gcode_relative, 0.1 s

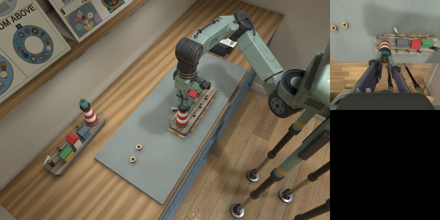R 575 203 222, 0 0 -100, 0 -100 0, 13. Base. Camera 320 730 977, 32 -48 -82, -84 -54 -1

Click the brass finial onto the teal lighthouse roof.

G91 G1 X-0.2 Y0.1 Z-2.2 A0.0 B0.0 C0.0 S0.0
